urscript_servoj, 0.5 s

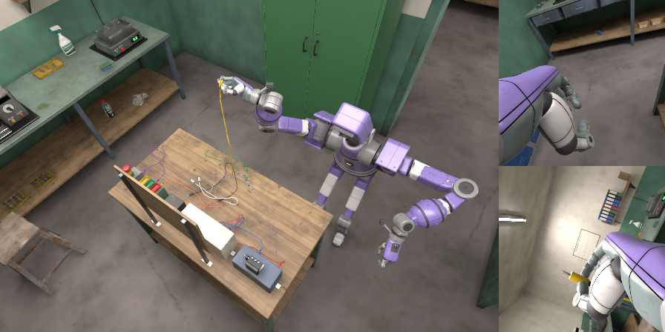R joints 148 38 -52 74 -18 -92 127, 482 -450 1669, 81 -47 34, -50 -87 0, 0, tips 17 36 105, 19 56 107, 6 45 62, -10 43 56. L joints 86 97 -75 132 48 -51 82, 423 351 943, 10 -22 -97, -91 -42 0, 11, tips 17 -28 106, 18 -66 108, 7 -43 74, -10 -40 66. Torso joints 424. Base. Camera 1119 246 2427, -43 -40 -81, -59 80 -8
servoj([2.5803, 0.6707, -0.9145, 1.2831, -0.3072, -1.6133, 2.2178]) # right
rq_move(255) # right
set_thumb([0.017, 0.036, 0.105]) # right
set_index([0.019, 0.056, 0.107]) # right
set_middle([0.006, 0.045, 0.062]) # right
set_ring([-0.010, 0.043, 0.056]) # right
servoj([1.5005, 1.6979, -1.3051, 2.3115, 0.8419, -0.8922, 1.4337]) # left
rq_move(225) # left
set_thumb([0.017, -0.028, 0.106]) # left
set_index([0.018, -0.066, 0.108]) # left
set_middle([0.007, -0.043, 0.074]) # left
set_ring([-0.010, -0.040, 0.066]) # left
set_torso([0.424])
set_base([0.000, 0.000, 0.0000])

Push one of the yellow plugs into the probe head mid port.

servoj([2.6913, 0.5339, -0.9441, 1.0791, -0.3296, -1.5639, 2.2043]) # right
rq_move(254) # right
set_thumb([0.020, 0.053, 0.095]) # right
set_index([0.023, 0.039, 0.095]) # right
set_middle([0.006, 0.045, 0.063]) # right
servoj([1.4980, 1.6967, -1.3083, 2.3100, 0.8383, -0.8894, 1.4358]) # left
set_thumb([0.017, -0.028, 0.107]) # left
set_middle([0.007, -0.044, 0.073]) # left
set_torso([0.425])
set_base([0.000, 0.000, 0.0001])
